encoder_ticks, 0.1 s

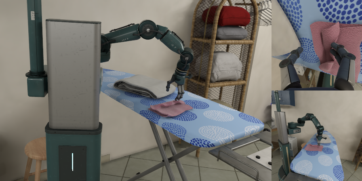R joints 37 56 61 67 16 63 47, 210 -470 960, 26 16 -95, -81 -50 -30, 70, tips 0 -43 122, 10 41 123, -10 41 123. Torso joints 788. Camera -1167 -163 1385, 95 -8 -29, -6 -100 6
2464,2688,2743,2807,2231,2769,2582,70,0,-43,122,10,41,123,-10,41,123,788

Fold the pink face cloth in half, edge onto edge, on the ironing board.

2482,2676,2750,2790,2224,2777,2580,56,0,-40,122,10,29,123,-10,29,123,788
